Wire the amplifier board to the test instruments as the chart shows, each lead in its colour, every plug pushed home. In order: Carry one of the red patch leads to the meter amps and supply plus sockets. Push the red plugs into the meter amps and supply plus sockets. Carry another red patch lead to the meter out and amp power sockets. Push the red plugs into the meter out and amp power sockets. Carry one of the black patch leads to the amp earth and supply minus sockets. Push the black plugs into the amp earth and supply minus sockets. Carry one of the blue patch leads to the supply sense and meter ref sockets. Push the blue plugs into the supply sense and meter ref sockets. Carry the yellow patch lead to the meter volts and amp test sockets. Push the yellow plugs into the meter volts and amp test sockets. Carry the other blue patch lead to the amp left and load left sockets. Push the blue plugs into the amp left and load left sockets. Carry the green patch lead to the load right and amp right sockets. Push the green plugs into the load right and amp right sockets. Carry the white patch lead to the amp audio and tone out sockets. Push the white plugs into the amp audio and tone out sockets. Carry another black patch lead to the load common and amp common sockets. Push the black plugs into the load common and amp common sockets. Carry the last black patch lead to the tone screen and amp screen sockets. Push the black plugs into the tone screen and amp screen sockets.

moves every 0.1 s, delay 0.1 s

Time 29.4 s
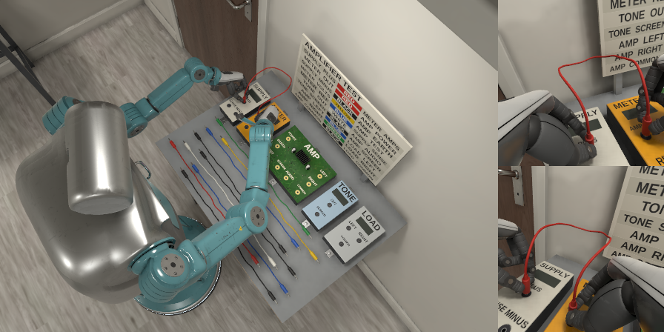C569 R506821422466585540573498568000t516537624i516557625m507545563e495772314 L491822442536585462427501432000t517463624i521443625m507455563e397794403

hold
Lt503479492i499521491
R500502500t501510496i502490496 L501500499t501489496i498512495
R500501500t499500500i500499500 L499500499t501500500i501500500
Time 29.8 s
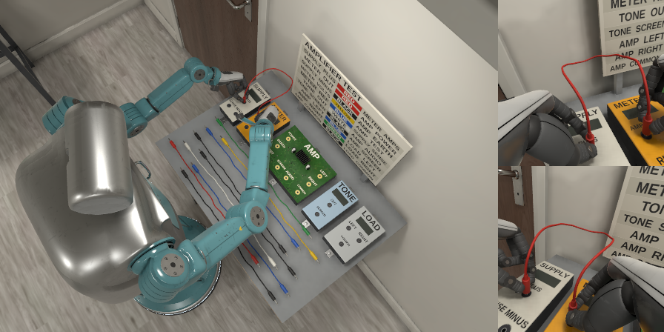C569 R506821422466585540573498568000t516537624i516557625m507545563e495772314 L491822442536585462427501432000t517463624i519443625m507455563e397794403

R500496501500500501500t500499500i500501500 L499497500t501501500i503499500
R500489501t500499500i500501500 L502490500499501501500t501501500i502499500
R500487502499500501500t501499500i500502500 L504487500t500502500i501499500
Rt501498500 L502492500499500500500t500502500i501498500
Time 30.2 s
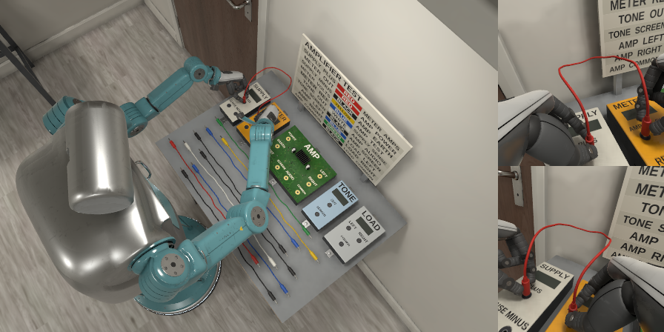C569 R506819422465585539573499568002t515535624i516559625m507545563e496771314 L491820442536585462426501433002t517465624i520440626m507455563e397794404

Ri499502500m500500501 Lt500502500i501498500
Rt499497500i499502500m500500504 Lt500503500i500499500m500501503
Rm500499504 Lt499502500i497499500m500501506
Ri500501500m500499507 Lm500502507
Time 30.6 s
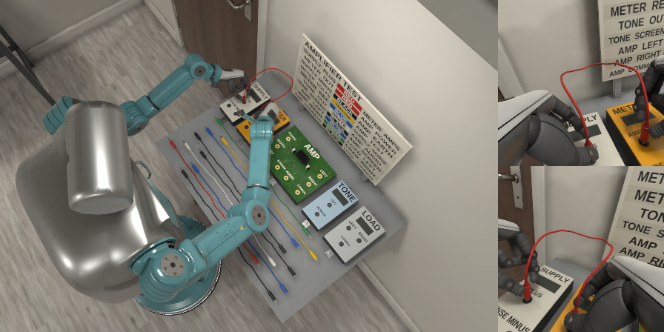C569 R506817422465585539573500568005t516532624i516561625m507544564e496770314 L491818442536585461426500433006t517467624i521438626m507455564e398793404

Rm500500505 Lt499501500i497499500m500501507
Rt500505500i501495500m500500507 Lt499495500i498504500m500500506
Li498504500
Ri500495500 Li499505500
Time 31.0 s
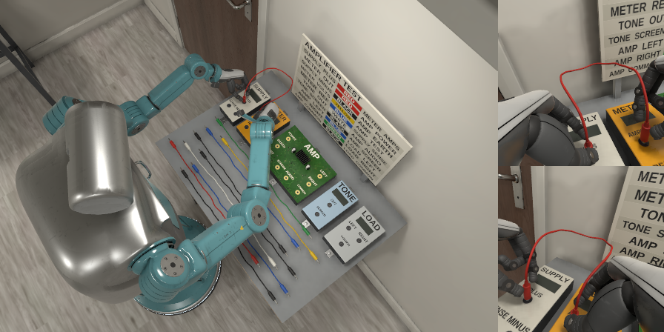C569 R506817422465585539573500568005t515532624i516561626m507543572e496770314 L491818442536585461426500433005t516468624i517438626m507457573e398793404

Rt500504500i500495500 Lt499500500i500506500
Rt500504500i501495500 Lt500497499i500504499m500500499
Rt500501500i501498500 Lt500493497i501507497m500500497
Rt500503499i501495498m500500499 Lt501489497i501507497
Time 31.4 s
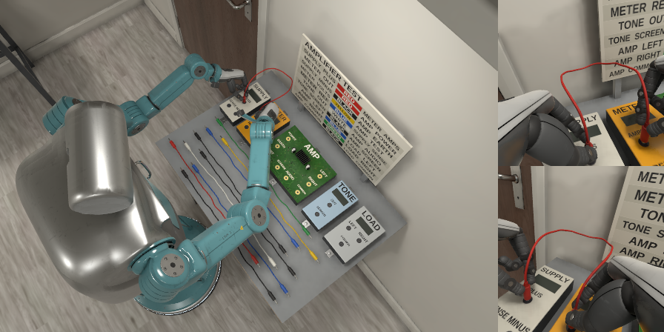C569 R506817422465585539573500568000t515537625i516556626m507543575e496770314 L491818442536585461426500433001t515466625i516443626m507456574e398793404

Rt500506498i500493497m500500497 Li501507497m500500497
R500503499 L500502500i501508497m500500497
R500508499t500507498i501492498m500500497 L500506501m500500497
R501512499t500508498m500500497 L499509501m500500497
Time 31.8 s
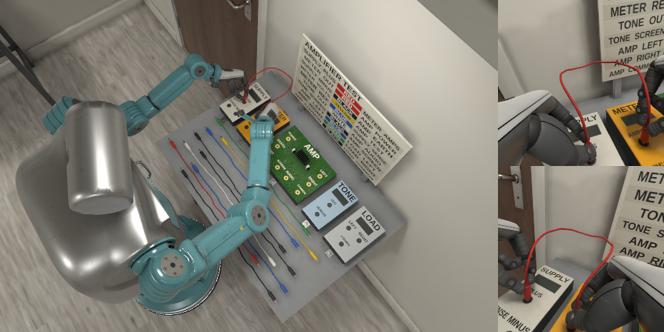C569 R506817422464585539573500568000t515537624i516555625m507543572e496770314 L491818442536585461426500433000t515464624i516443625m507456570e398793404

R500515498m500500497 L499512500m500500497
R500515497t500507498m500500497 L498513500
R501514497t499508498m500500497 L498510500t499491497m500500497
R501511497 L499505500
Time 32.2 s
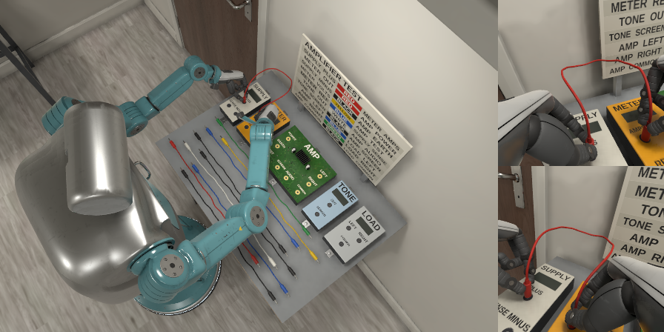C569 R506819422464585540573499568000t516537625i516554626m507544569e495771314 L491820442536585461426500432000t516463624i516443625m507456567e397793404

Lm500500497
hold
hold
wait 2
L500501500t500497499i501504499
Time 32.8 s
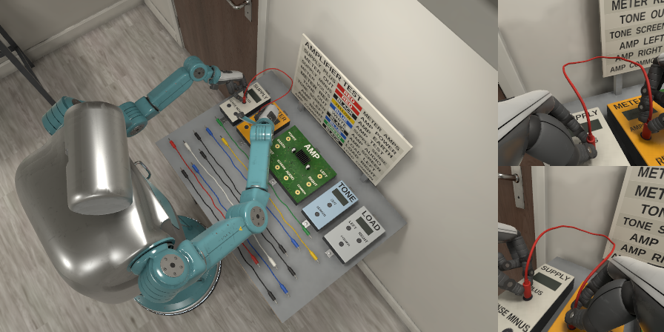C569 R506819422464584540573498568000t517537625i516554626m507544567e495771314 L490821442536585461426500432000t516462624i516443625m507456563e397793404

L500500500t500501500i500501500
Li500499500
L501498500t500501500i499499500
L503493499t501502500i500498500
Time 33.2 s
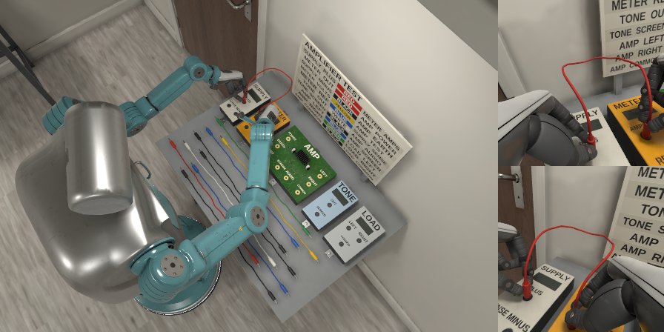C569 R506819422464584540573498568000t517537625i516554626m507544567e495771314 L490821442536585461426500432000t516464624i516441625m507456563e397793404

L504488499t500503500i500498500
L504491499i500498499
L502496500t500502500m500500501
Lt500502500i500499500m500502503
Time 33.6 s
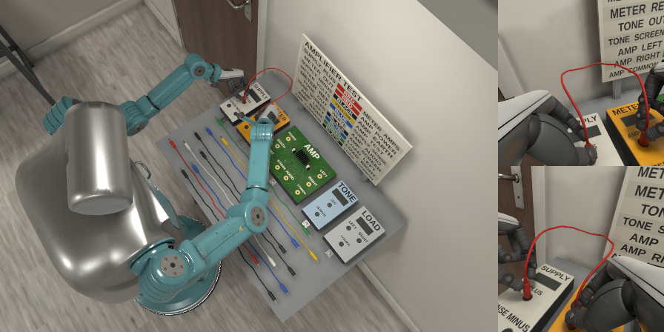C569 R506819422464584540573498568000t517537625i516554626m507544567e495771314 L491817442536585461426500433004t516466624i516439625m507456563e398793404

Lt500502500m500501507
Li500499500m500500505
Li500499500m499500504
L501502501
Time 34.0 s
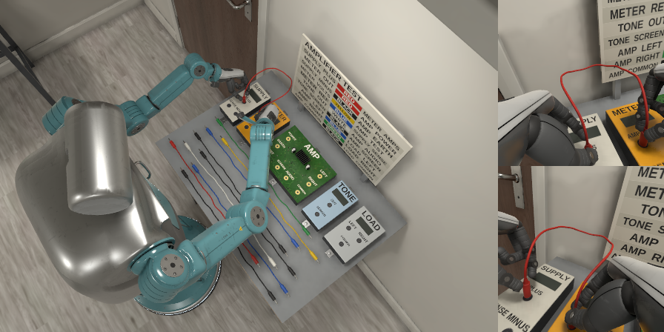C569 R506819422464584540573498568000t517537625i516554626m507544567e495771314 L491817442536585461426500433006t515468624i516438625m507457569e398793404

L501502502m500500502
Lm500500502
Lm500500502
Lm500500502
Lm500499502
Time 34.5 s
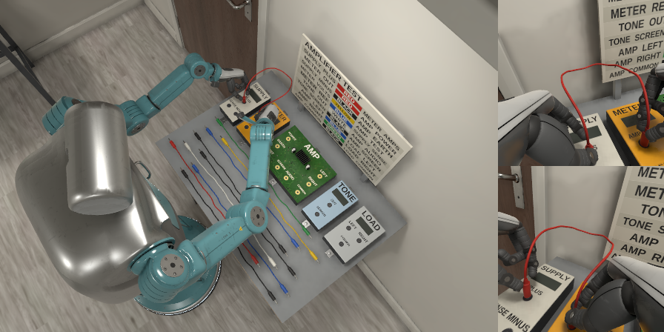C569 R506819422464584540573498568000t517537625i516554626m507544567e495771314 L491817442536585461426500433006t516468624i516437625m506457573e398793405

Lt500497500i500503500
hold
Lt500497500i500504500
Lt499497500i500504500
Li500504500
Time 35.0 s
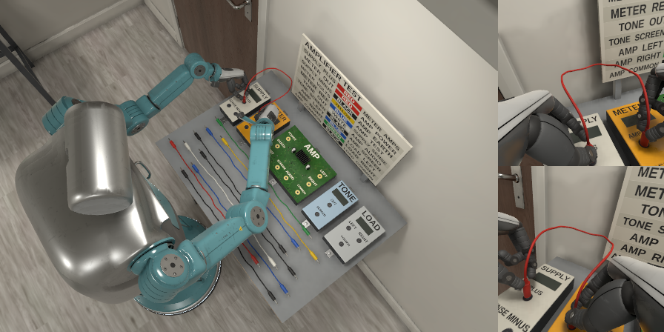C569 R506819422464584540573498568000t517537625i516554626m507544567e495771314 L491817442536585461426500433001t515465624i516441625m506457574e398793405

Lt499497500i500504500
Lt500497500i500504500
Lt500499500i500504500
Lt500499499i500502499
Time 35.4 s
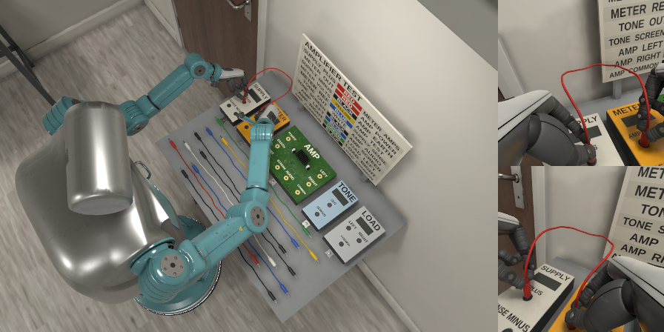C569 R506819422464584540573498568000t517537625i516554626m507544567e495771314 L491817442536585461426500433000t515463624i516444626m506457574e398793405

Lt501495498i501506497m500500498
Lt501490497i502509496m500500497
Lm500500497
L500503500m500500497
